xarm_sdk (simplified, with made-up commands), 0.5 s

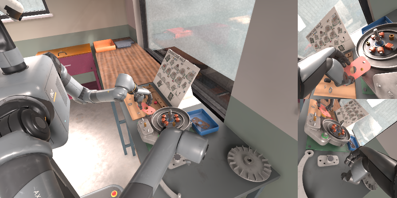R 532 -252 133, 1 -2 -100, 66 75 -1, 30, tips 17 24 123, 26 70 125, 6 70 124, -13 41 66. L 486 148 132, -1 2 -100, -93 -38 0, 39, tips 16 -16 124, 26 -70 125, 6 -73 124, -13 -41 62. Base. Camera 286 -575 702, 24 78 -58, 93 -35 -8
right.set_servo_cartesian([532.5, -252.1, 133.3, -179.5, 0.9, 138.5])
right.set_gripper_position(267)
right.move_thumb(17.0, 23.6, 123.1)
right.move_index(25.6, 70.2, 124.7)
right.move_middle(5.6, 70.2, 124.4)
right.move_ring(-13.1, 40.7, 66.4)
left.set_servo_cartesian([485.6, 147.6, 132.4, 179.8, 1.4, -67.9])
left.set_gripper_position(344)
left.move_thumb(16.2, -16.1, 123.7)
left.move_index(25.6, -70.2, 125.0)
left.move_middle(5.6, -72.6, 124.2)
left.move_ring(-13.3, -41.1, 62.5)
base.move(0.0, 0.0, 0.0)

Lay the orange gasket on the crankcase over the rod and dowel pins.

right.set_servo_cartesian([532.4, -251.9, 133.0, -179.5, 0.9, 138.4])
right.set_gripper_position(269)
right.move_thumb(17.1, 23.3, 123.2)
right.move_index(25.2, 70.3, 124.6)
right.move_middle(5.6, 70.3, 124.4)
right.move_ring(-13.3, 40.6, 66.5)
left.set_servo_cartesian([458.6, 64.2, 142.7, 180.1, 0.2, -87.3])
left.set_gripper_position(216)
left.move_thumb(16.7, -20.1, 123.4)
left.move_index(25.9, -67.6, 124.7)
left.move_middle(5.6, -71.2, 124.3)
left.move_ring(-13.2, -41.2, 62.5)
